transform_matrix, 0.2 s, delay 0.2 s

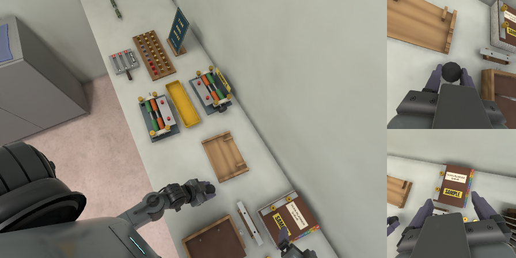R 330 -300 201, 57 0 -82, 0 -100 0, 94. L 282 17 48, 53 -40 -75, -40 -90 19, 45. Base. Head 42 69. Camera 202 37 901, 27 24 -93, 66 -75 0
right matrix: 0.820 0.000 0.572 0.330 0.001 -1.000 -0.002 -0.300 0.572 0.002 -0.820 0.201; gripper: 0.094
left matrix: 0.747 -0.395 0.535 0.282 -0.191 -0.898 -0.397 0.017 0.637 0.194 -0.746 0.048; gripper: 0.045
base: 0.000 0.000 0.000
head: 0.725 1.200

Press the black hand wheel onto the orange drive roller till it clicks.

right matrix: 0.820 0.000 0.572 0.330 0.001 -1.000 -0.002 -0.300 0.572 0.002 -0.820 0.202
left matrix: 0.894 0.135 0.427 0.283 0.324 -0.854 -0.408 0.017 0.310 0.503 -0.807 0.051; gripper: 0.035
